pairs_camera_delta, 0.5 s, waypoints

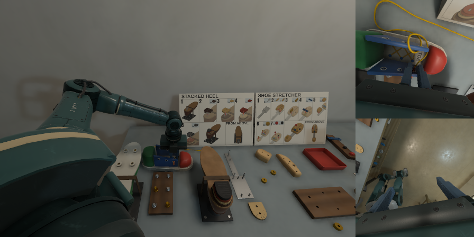R 455 258 -47, 0 83 56, 73 38 -56, 110. L -18 180 653, 0 83 56, 100 0 0, 14. Base. Head 43 34. Camera 587, 0 -83 -56

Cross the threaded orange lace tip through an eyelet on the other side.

L: position x=+0 y=-11 z=-6 rotation rx=+0.0 ry=+0.2 rz=+0.1
